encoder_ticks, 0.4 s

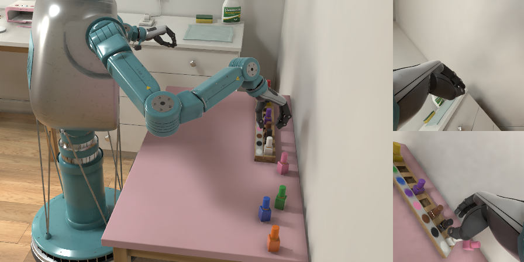R joints 38 66 -17 106 52 -73 32, 549 -439 860, 1 0 -100, 99 -16 1, 39, tips 14 20 124, 21 74 126, 4 73 125. L joints 19 88 -53 138 -47 -60 118, 476 337 854, 71 1 -71, -71 -1 -71, 0, tips 14 -43 124, 21 -53 125, 4 -49 125. Torso joints 198. Base. Camera -112 -1529 1560, 31 81 -51, 94 -34 3
2482,2803,1859,3254,2645,1218,2411,39,14,20,124,21,74,126,4,73,125,2270,3051,1443,3615,1515,1370,3390,0,14,-43,124,21,-53,125,4,-49,125,198,0,0,2048

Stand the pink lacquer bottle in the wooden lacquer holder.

2501,2800,1861,3258,2591,1153,2515,39,15,19,124,21,74,125,4,73,125,2270,3051,1443,3615,1515,1370,3390,0,13,-45,123,21,-51,124,4,-49,125,198,0,0,2048
